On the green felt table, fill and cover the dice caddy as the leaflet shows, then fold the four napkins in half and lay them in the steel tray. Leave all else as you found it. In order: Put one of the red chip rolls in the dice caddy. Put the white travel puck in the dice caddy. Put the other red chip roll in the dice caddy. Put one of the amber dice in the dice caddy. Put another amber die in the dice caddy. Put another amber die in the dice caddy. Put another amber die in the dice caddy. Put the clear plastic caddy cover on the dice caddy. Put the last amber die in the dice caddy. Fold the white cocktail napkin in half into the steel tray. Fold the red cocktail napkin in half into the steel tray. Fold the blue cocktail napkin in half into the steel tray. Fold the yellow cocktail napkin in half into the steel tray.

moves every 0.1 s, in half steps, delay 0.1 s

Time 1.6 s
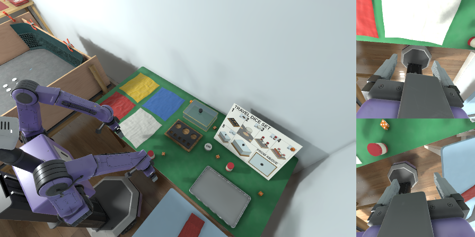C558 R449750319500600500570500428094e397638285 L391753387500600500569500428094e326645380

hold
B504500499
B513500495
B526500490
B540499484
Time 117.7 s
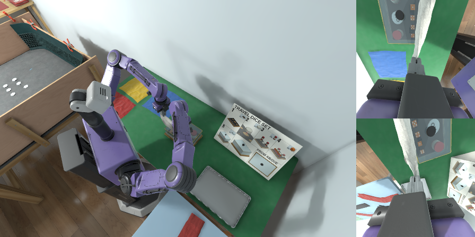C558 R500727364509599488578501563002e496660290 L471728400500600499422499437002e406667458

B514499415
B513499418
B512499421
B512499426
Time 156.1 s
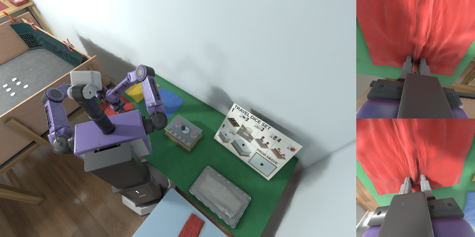C558 R377786447499600500564500577025e444681443 L341786476500600500437501423023e316689409

hold
hold
hold
R502506501500500500497 L500506500498500499497
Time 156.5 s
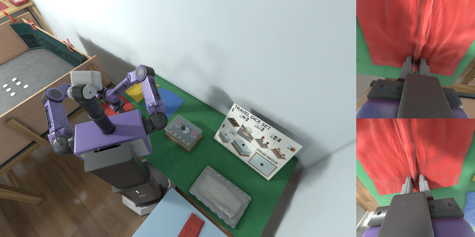C558 R377786447499600500564500577022e444681443 L341786476500600501437501423023e316689409

R502506501500500500496
L500506500498500499497
hold
R502506501499498497497 L500506500500500500497
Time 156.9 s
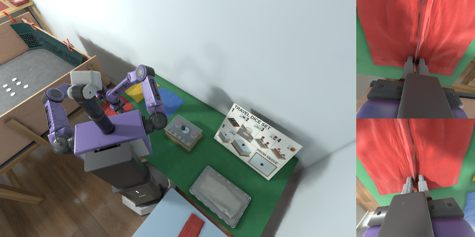C558 R377786447499600501564500577018e445681443 L341786476500600500437501423018e316689409

hold
hold
R502506501500500500500
R502506501500500500497 L500506500498500499497
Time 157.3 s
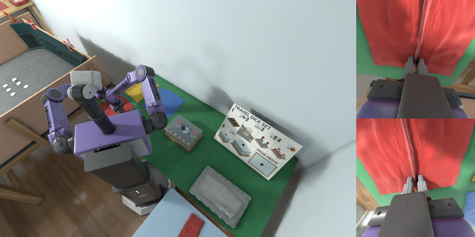C558 R377786447500600500563500578016e444681443 L341786476500600501437501423015e316689409

hold
R501506503500500500497
hold
R502506501500500500497 L500506500500500500496
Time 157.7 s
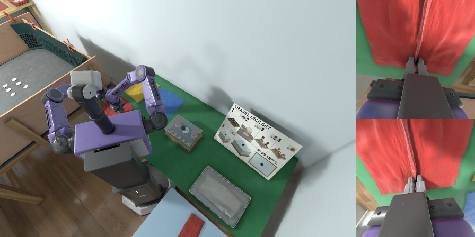C558 R377786447500600500563500578010e444681443 L341786476501600500437501423012e316689409

hold
R502506501500500500504
hold
R502506501500500500495 L500506500498500499495
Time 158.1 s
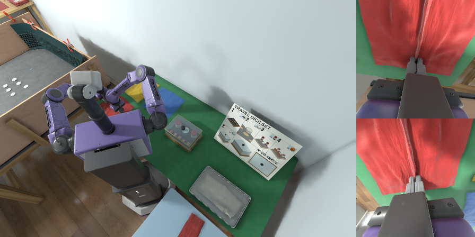C558 R377786447499600500563500578005e444681443 L341786476500600501437501423007e316689409

hold
hold
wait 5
R500502500499500497500 L500502500499500502500
R500494500 L500496500
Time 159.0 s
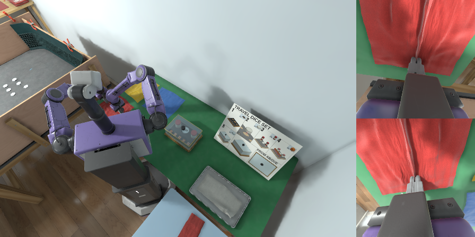C558 R377786447499600501563500577002e445681443 L341786476501600500437501423002e316689409

R500484500 L500486500
R500470500 L500472500
R501460498 L501458498
R501452498 L501450498
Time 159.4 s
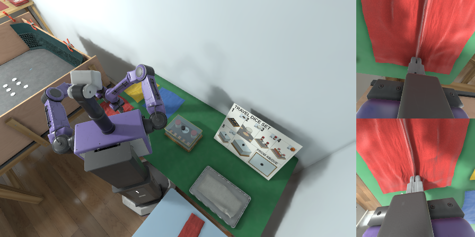C558 R377784447500600500563500577002e445680442 L341784476500600500437500423002e316687408

R501444498e518476492 L500444500
R500436500e521474491 L500438500
R500432500e520472489 L500432500
R500430500499500497500e519468488 L500428500
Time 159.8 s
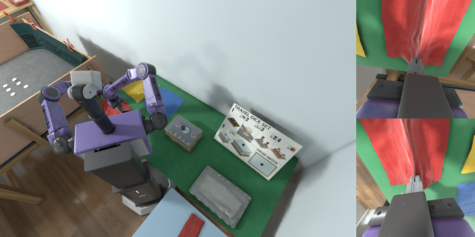C558 R377774447500600500563500577002e448675441 L341774476500600500437500423002e315682406

R500428500e517470487 L500428500
R502428501 L500428500
R504432500500498500500 L502432497498498499500
R509436500500494500500 L502436492498494499500
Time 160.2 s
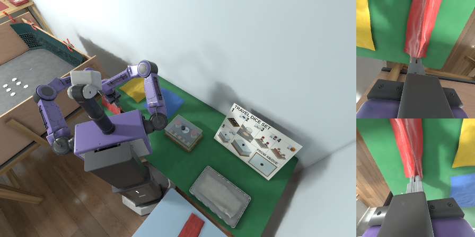C558 R377761447501600500563499577002e451669438 L341761476500600500437500422002e315676403

R517446498500488500500 L505444482500488500500
R529456498498482499500 L510454474500482500500
R537464500498476499500 L513464466499474502500e495466472
R541470500498470499500e553500505 L517472459497470501500
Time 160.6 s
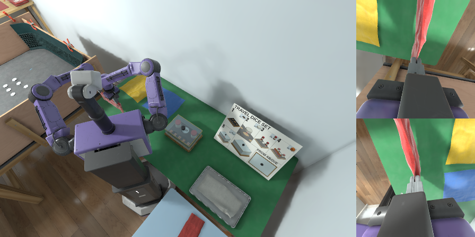C558 R380751447501600500558499581002e457665436 L342751474500600500442500419002e315669399

R544474500500468500500e554504503 L519474455499468502500
R544476500500468500500e554504503 L520476454500468500500
R543474501500468500500e551502499 L521474452500466500500
R542474503501466498500e547504499 L522474453498466499500
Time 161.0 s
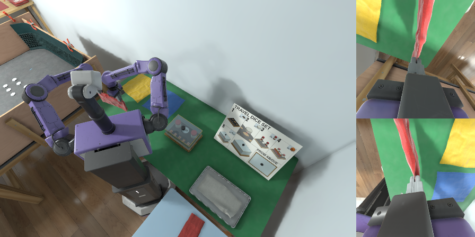C558 R388745447500600500542500591002e467665436 L345746466500600500459500409002e315663393

R540476502501466498500 L523474451498466499500
R539476504501466498500 L524474454497468501500
R537474503498468499500 L525474452499468502500
R536474505498468499500 L528474451499468502500
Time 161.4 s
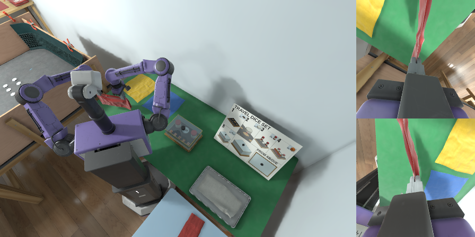C558 R395741448500600501521499598002e475665436 L349741457500600500479500402002e316656386

R535474504498468499500 L530474451500468500500
R533474503501468498500 L530474451498466499500
R530474503501468498500 L532474452498466499500
R530476503501466498500e534512496 L532474452499466502500
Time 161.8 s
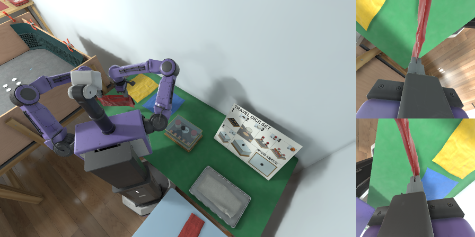C558 R401736448500600500501500600002e483666435 L355736448500600500499500400002e320649379

R530476503498466499500e533516498 L535474451499468502500
R529476502498468499500 L537474452500468500500
R526476503500470500500 L536476454498470499500e513482466
R521476503501472498500 L533478459498472499500e501488473
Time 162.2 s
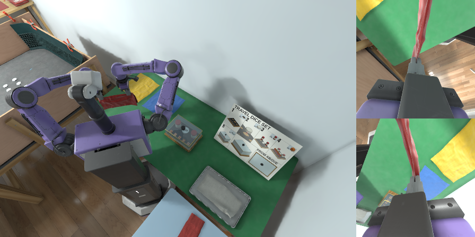C558 R407732449500600500480500598002e489669434 L361731439500600500520500402002e325644371

R517482503501476498500 L526482466497478501500e493494484
R512488502499484497500 L520486477499484502500e494498490
R506494501500490500500 L511494485e496500495
R503498502500496500500 L505498496500496500500e498500496
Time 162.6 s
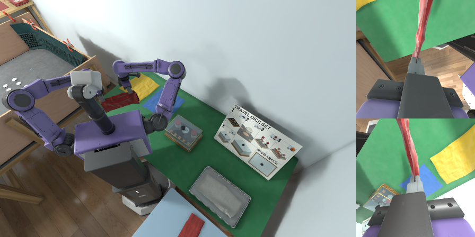C558 R410728449501600500466500594002e492669433 L366728433500600500535500406002e325642367

hold
R500500500
L498500499
hold
